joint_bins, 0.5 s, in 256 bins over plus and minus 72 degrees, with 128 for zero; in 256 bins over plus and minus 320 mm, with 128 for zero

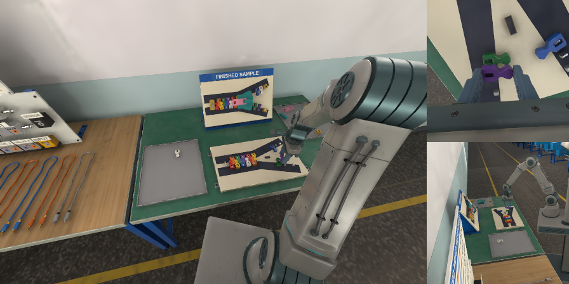R joints 9 25 0 117 0 39 -105, 494 -71 67, -1 0 -100, 100 9 -1, 43. Torso joints 510. Base. Head 12 49. Camera 0 165 669, 65 14 -75, 21 -98 0

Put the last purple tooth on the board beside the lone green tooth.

131 130 127 127 129 127 123 78 128 128 128 128 128 128
